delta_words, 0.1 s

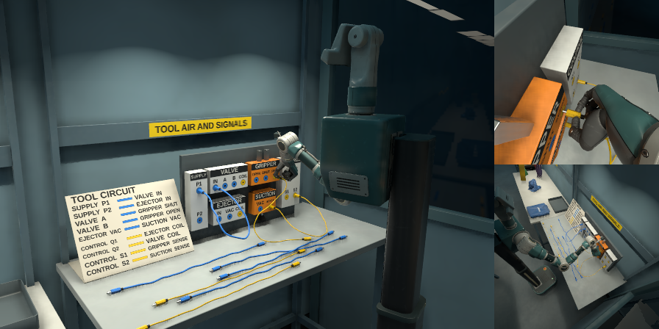R 147 442 1765, -52 83 22, 77 34 54, 1, tips 18 35 106, 18 57 108, 7 45 63, -10 43 56, -22 41 51. Base. Camera 661, 0 21 98, 100 -1 0

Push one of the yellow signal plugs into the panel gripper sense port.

R up 2 away 1 tipaway 0 close 1t503518489i505481486m500500500r500500500l501500500 B500500500
